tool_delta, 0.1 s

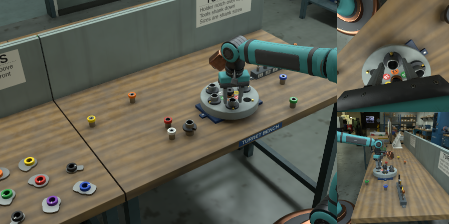R 216 1021 1483, 0 100 1, -99 0 -11, 48. Base. Camera 1102, -2 59 81, 100 3 0

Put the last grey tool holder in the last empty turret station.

R503506458500500500500 B500500500
